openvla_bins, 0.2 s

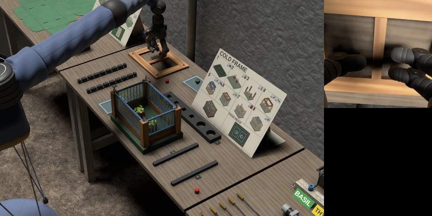R -21 -282 2676, -1 80 60, -56 -50 66, 32, tips 0 -28 159, 15 27 160, -15 26 160. Base. Camera 2237, -1 -79 -61

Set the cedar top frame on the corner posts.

128 133 136 128 129 130 54 128 128 128 128 128 128 128 128 128 128 128 128
